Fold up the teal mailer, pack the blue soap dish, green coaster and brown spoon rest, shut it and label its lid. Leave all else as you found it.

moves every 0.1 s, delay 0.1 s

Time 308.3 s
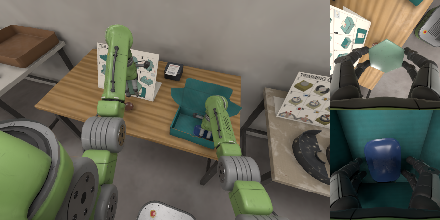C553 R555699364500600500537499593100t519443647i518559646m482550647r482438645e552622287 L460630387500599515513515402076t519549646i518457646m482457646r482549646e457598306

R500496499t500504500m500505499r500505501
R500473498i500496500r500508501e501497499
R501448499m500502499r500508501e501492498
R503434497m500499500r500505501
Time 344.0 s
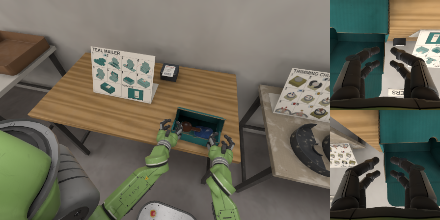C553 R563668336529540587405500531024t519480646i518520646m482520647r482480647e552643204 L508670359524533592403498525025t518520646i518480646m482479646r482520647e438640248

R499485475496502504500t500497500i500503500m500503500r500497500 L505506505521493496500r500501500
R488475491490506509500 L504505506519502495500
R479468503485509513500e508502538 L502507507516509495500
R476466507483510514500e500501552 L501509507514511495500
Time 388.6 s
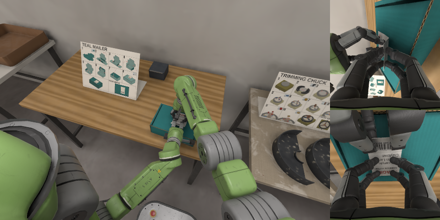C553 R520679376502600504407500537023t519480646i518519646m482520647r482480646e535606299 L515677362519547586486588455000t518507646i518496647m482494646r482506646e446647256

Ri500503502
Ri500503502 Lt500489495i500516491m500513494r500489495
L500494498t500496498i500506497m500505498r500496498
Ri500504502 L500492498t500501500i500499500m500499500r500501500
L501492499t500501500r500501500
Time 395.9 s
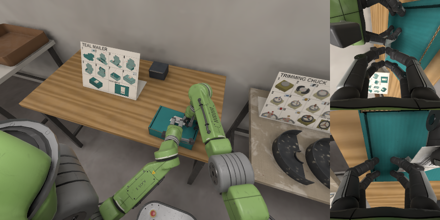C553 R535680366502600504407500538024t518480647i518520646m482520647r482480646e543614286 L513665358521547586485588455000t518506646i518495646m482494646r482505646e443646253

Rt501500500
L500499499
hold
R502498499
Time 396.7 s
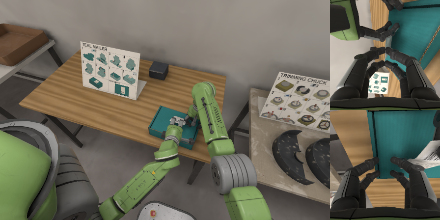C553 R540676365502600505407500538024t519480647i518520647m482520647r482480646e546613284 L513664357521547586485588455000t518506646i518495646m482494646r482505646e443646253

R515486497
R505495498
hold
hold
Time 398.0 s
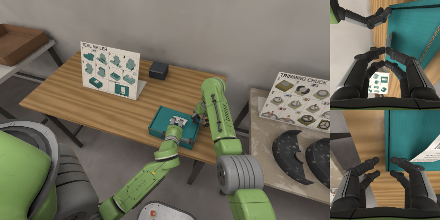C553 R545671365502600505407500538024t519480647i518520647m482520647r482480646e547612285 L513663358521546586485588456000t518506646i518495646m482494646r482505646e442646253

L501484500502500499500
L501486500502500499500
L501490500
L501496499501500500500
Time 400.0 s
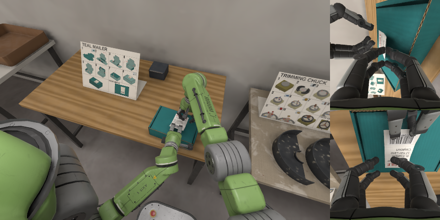C553 R524673372502600504407501538024t519480647i518520647m482520647r482480646e538607293 L513675356520547586485588456000t518506646i518495646m482494646r482505646e441646252

R480517502
R493512500
R500509499
R502509498
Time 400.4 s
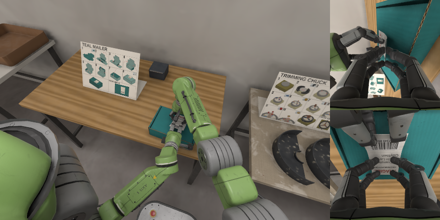C553 R519679373502600504407500538024t518480647i518519646m482520647r482480646e535607295 L513676356520547586485588455000t518507646i518495646m482494646r482505646e441646252

R502508497i500501501
hold
hold
Rt500499501
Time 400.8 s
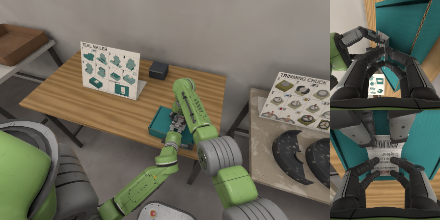C553 R519679373502600504407500538023t518481646i518519646m482520647r482480646e535608295 L513676357520547586485588455000t518507646i518495646m482494646r482505646e441646253

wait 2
Lt500493497i500509496m500509496r500491496
Lt500501500i500501500m500501500r500499500
Ri500502502 Li500499500m500499500r500501500
Lt500501500i500498500m500498500r500501500
Lt500500499i500497500m500497500r500501499
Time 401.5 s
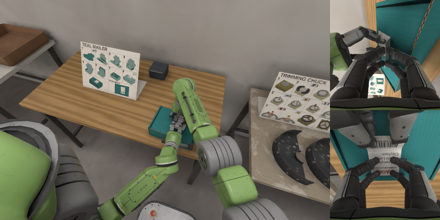C553 R519680373502600504407500538023t518481647i518519646m482519647r482480646e535608295 L513676357520547586485588455000t519510647i518495647m482493646r482508647e441646253

Rt500498500 Lt500501499i500497500m500496500r500501499
Lt500506499i500491500m500493500r500507499
Ri500503501 Lt500506499r500507499
Lt500505499r500507499
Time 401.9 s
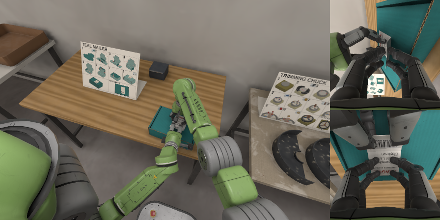C553 R519680373502600505407500538023t518479647i518519647m482520647r482480646e535608295 L513675357520547586485588456010t518515647i518489647m482488646r482513647e441646253

Ri500504501 Lt500503499
Lm500499501
Rt500500501 Lt500497499i500506498m500504499r500495499
Ri500504502 Lt500491498i500514495m500512496r500487496
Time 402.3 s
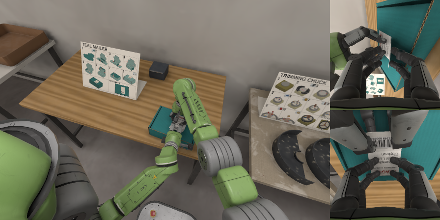C553 R519680373502600505407500538023t518480646i518519646m482520647r482480646e535608295 L513675357520547586485588456019t518520646i518485647m482485646r482519646e441646253

Lt500486495i500520491m500519491r500480492
Ri500504502 Lt500488496m500515493
L499498496t500493498i500505498m500506498r500490496
L498497493t500497499i500501500m500496503r500495498
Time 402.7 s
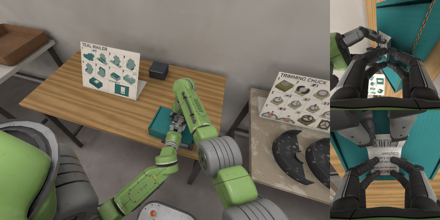C553 R519680373502600504407500538023t519480647i518519647m482520647r482480646e535608295 L513676357520547586485588455000t518512645i518498642m482499640r482510644e441646252

R501504498 L497496491t500499500i500498502m500493505r500498500
Rt500499500i500505501 L496496489t500500501i500497502m500492504r500499500
L497497491t500499500i500497502m500496502r500499500
Lr500499500
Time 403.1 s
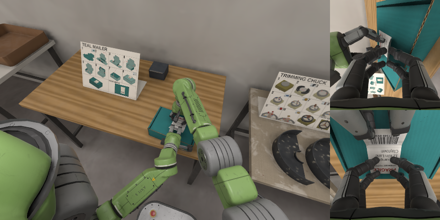C553 R519680373502600504407500538024t519480647i518520646m482520647r482480646e535608295 L512675354521547586485588455003t519514646i518496644m482493645r482512646e439645251

Li500498501
Lt500498499i500498501m500499501
Lm500498501
R505499498501501500500i500504502 L500498498500501500500i500498501r500499499
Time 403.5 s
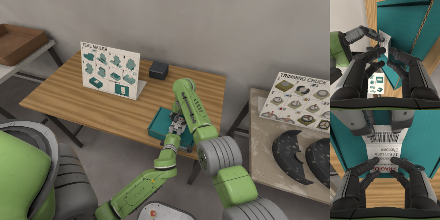C553 R519680373502600504407500538024t519480646i518520646m482520647r482480646e535608296 L512675353521547586485588456005t519515647i518493645m482492645r482512647e439645251

R510492497501503500500t499498501m500501500e505504495 L500498499500502500500
R518489496t500499500e508505494 L500499500500503500500
R526492494t500501500i500498499e512507493 Lr500501500
R532498492i500496499 Lt500500501
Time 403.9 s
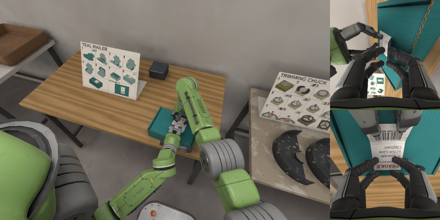C553 R524677372502600505408500540029t518479647i518524648m482520647r482480646e539610292 L512675353523547585484588456005t519513646i518492646m482491646r482511646e438645250

R534500491 Lt500504501i500492501m500493501r500505501
R527502494i500498499
R513506496 Lt500504501
R503508498 L500499499t500502500
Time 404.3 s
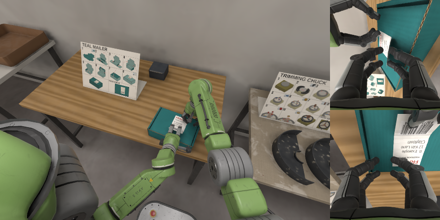C553 R536678370502600505408499540024t518480647i518520647m482521647r482480646e543613290 L511675353523547585484588456015t519516647i518486646m482485647r482515646e438645250

R500508499
R499506500 L500499500498499501500t500503500i500497500m500497500r500503500
L500498501495500502500
L501497502492500504500t499504500i500496500m500496500r500504500
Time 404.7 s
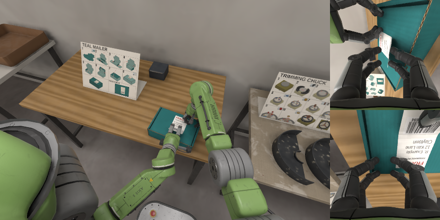C553 R536680370502600505408500540024t519480647i518520646m482521647r482480646e543613291 L512675354522549585483587454020t519519647i518483647m482483647r482517647e439645251

L501497502491500504500t499503499i500497500
R500504498 L501496502491500504500t500505499i500495500m500496500r500504500
R500504498500501500500 L501496502491500504500
Ri500500501 L501497502491500504500t500505500i500495500m500495500r500505500
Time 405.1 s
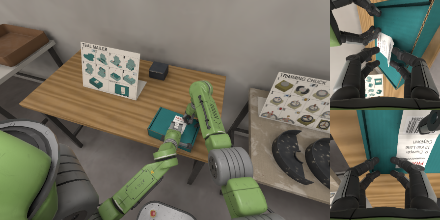C553 R536680370502600505408500540024t519480647i518520646m482521647r482480646e543613291 L512674355520560578478580444030t518524646i518479647m482479647r482521647e444645254

Rt499500500 L501497502491500504500t500504500i500497500
L502497502492500504500t500505500i500496500m500495500r500505500
L502497503492500504500r500503500
L502498502491500504500t500505500i500495500m500496500r500504500
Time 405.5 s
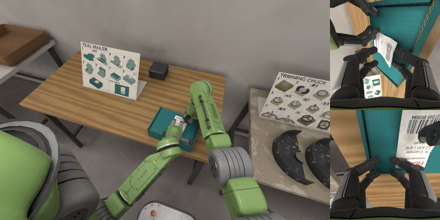C553 R536680370502600505409500541024t518480647i518519646m482520647r482480646e543613291 L512673355516570570474571435039t518529646i518474647m482474647r482526647e450646259

L502498502491500504500m500497500
Ri500501501 L501499502491500504500t500506500i500495500m500496500r500505500
L501498503491500504500
Ri500502501 L501498501493500503500t500500501
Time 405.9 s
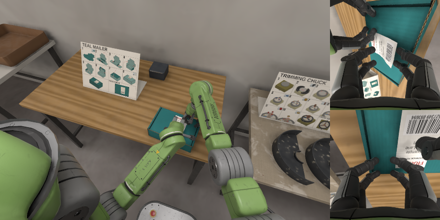C553 R536680370502600505409500541023t518480647i518519646m482520647r482480646e543613290 L513673356512579560470560426050t518535646i518469647m482470647r482531647e456645265

L500498497t500497501r500501500e505501506
Rt500501500 L497499493m500499500e499502499
L496498492t500498500e497501497
L497498494e498500498
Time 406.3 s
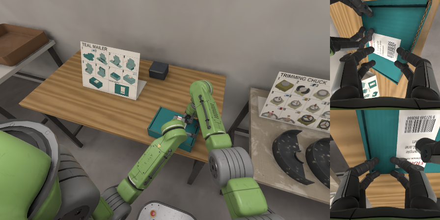C553 R536679370502600505409500541023t518480647i518519646m482520647r482480646e543613290 L512672355510582556469556423049t518533647i518468647m482468647r482532647e456645265

Ri500502501
hold
hold
Rt501500500 L483489505
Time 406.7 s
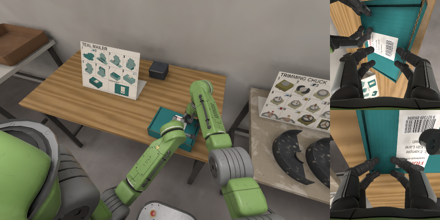C553 R536679370502600505409500541023t518480647i518520646m482520647r482480646e543613290 L511672354510582556469556423049t518532647i518468647m482468647r482532647e455645265

R500503498t501497500i500506501m500502500r500497500 L466479513499500500500
R497496498 L457480520497500502500
R495489498t500496500i500507501m500502500 L458487526494500504500
R496489499t500498500i500503500 L458493530490499505500
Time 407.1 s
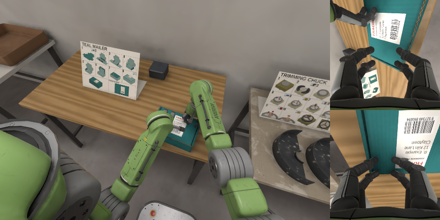C553 R535677369502600505409500541031t519477646i518525647m482522647r482477646e543612290 L496665362509585552468552421049t518532647i518468647m482468647r482532647e457643267

R496495499t499497500m500503500r500497500 L459495532487499506500
R485499501i500501499m500503500r500497500 L459496532485500507500
R472501503m500503500 L459496532485500508500
R464502504i500501500 L459496532485500507500
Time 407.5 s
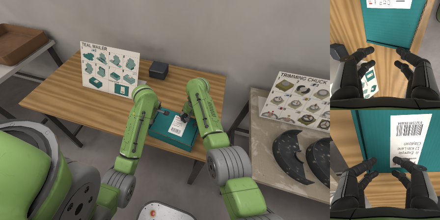C553 R528676370502600505409500541036t518474647i518526646m482525647r482475647e539611291 L477664375501594534464532412049t518532647i518468647m482468647r482532647e460638286

R465502503 L462496530487500507500
R477503502 L476497519492500505500
R492505500 L492498505
R500507498
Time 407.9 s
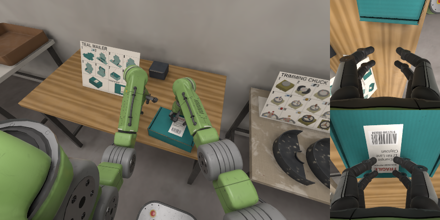C553 R519678371503600504409501541036t518474647i518527647m482526647r482474647e536609292 L467663383495598521462517409049t518532647i518468647m482468647r482532647e461632298

R501507497
hold
R501504498i500499500
R501499498
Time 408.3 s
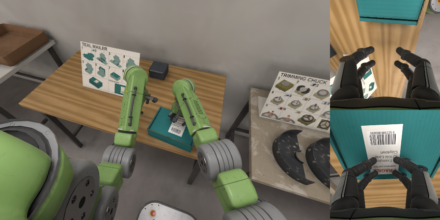C553 R518679372502600505409500541036t518474646i518526646m482526647r482474647e535609294 L467663383494598521462518409049t518532647i518468647m482468647r482532647e460632299

R500494496t501500500
R497493490
R494496483
R495505485
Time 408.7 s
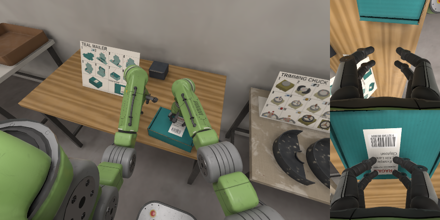C553 R517678368502600505409500541036t519474646i518526646m482526647r482474647e535611289 L467663383494598521462518409049t518532647i518468647m482468647r482532647e460632298

R498510493
R500508499
R501504500t499500500i500501501
R502498499
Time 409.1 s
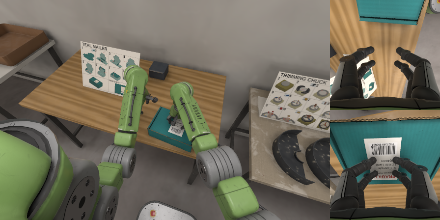C553 R516679367502600505409500541035t519474646i518525646m482525647r482474647e535612290 L467663383494598521462518409049t518532647i518468647m482468647r482532647e461632300

R501493498m500501500
R497493490
R493496481
R494505483
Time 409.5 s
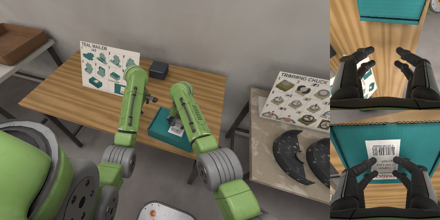C553 R515678363502600505409500541036t518474646i518526647m482526647r482474647e535612285 L467663382494598521462518409049t518532647i518468647m482468647r482532647e460632298

R498510493
R500509499
R502504500
R502498499
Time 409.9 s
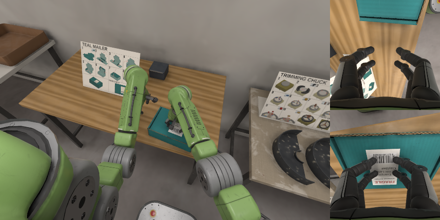C553 R514680362502600505409500541036t518474646i518525646m482526647r482474647e535614285 L467663383495598521462518409049t518532647i518468647m482468647r482532647e461632300

R501493498
R497492491
R494496484
R496501486
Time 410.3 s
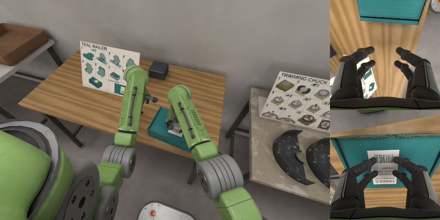C553 R513678358502600505409500541036t518474646i518526647m482526647r482474647e534614281 L467663383494598521462518409049t518532647i518468647m482468647r482532647e460632298

R498505493
R500507499
R501508500
R501506500
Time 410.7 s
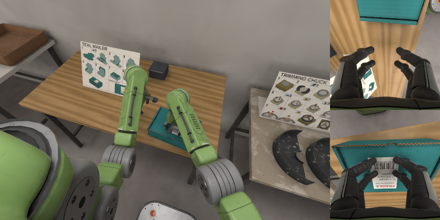C553 R512680358502600505409500541035t518474646i518525646m482526647r482474647e534615281 L467663383494598521462518409049t518532647i518468647m482468647r482532647e461632299

R502504499
R502498498 L501500499
R502489498t501497501i500505501m500503500r500496500
R505473496t500493500i500509500m500507500r500493500
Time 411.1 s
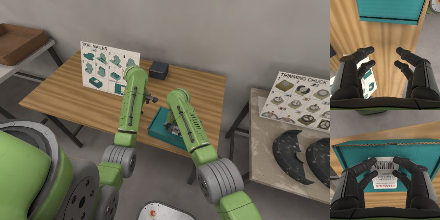C553 R512678357502600504409500541037t518473647i518527647m482527647r482474647e535614280 L467663383494598521462518409049t518532647i518468647m482468647r482532647e461632299

R508462493i500507500
R507472493i500504500
Rt500499500
hold
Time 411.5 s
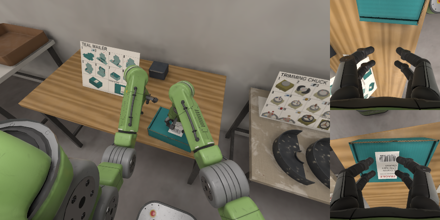C553 R514668356502600505409500541050t518467646i518533647m482533647r482467647e536611279 L467663383494598521462518409049t518532647i518468647m482468647r482532647e460632299

hold
hold
R501499499 Le501503504
hold
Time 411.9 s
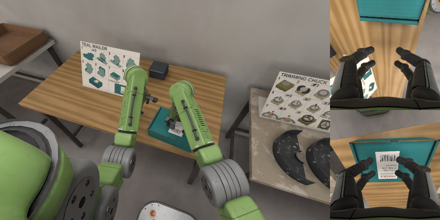C553 R515668356502600505409500541050t518467646i518533647m482533647r482467647e536611279 L467663383494598521462518409049t518532647i518468647m482468647r482532647e461632299

R502499499
hold
R501499499
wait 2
R516492488
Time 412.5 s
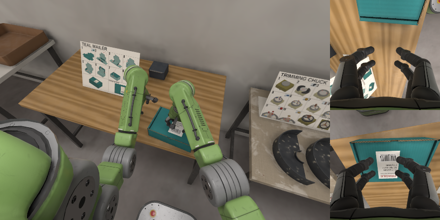C553 R515668356502600505409500541050t518467646i518533647m482533647r482467647e536611279 L467663383494598521462518409049t518532647i518468647m482468647r482532647e461632299

R533485477
R541483470
R542484470
R542486471
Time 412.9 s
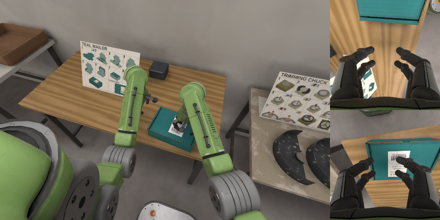C553 R528662347502600506409499541050t518467646i518533647m482533647r482467647e543612267 L467663383495598521462518409049t518532647i518468647m482468647r482532647e460632299

R541487472e514505476 Le500499501
R540486471e513508478 Le500498501
R538487473
R524492482
